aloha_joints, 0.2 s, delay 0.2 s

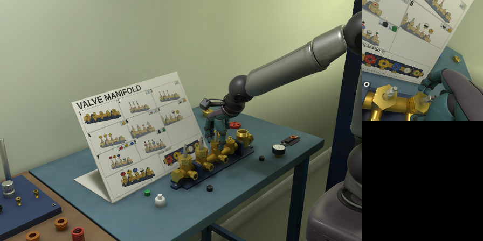R joints -66 14 -54 113 -20 30 53, 501 89 86, -1 0 -100, 93 -36 -1, 47, tips 15 15 124, 24 77 125, 6 78 126, -10 40 66, -21 40 58. Torso joints 603. Base. Camera -217 966 632, 65 -65 -38, -71 -70 -1
[-1.160, 0.251, -0.935, 1.981, -0.350, 0.522, 0.925, 0.49, 0.015, 0.015, 0.124, 0.024, 0.077, 0.125, 0.006, 0.078, 0.126, -0.010, 0.040, 0.066, -0.021, 0.040, 0.058, 0.603, 0.000, 0.000, 0.000]

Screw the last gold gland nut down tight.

[-0.660, 0.135, -0.522, 2.029, 0.145, 0.351, -0.088, 0.49, 0.016, 0.015, 0.124, 0.024, 0.078, 0.125, 0.006, 0.078, 0.126, -0.010, 0.040, 0.066, -0.021, 0.039, 0.059, 0.603, 0.000, 0.000, 0.000]
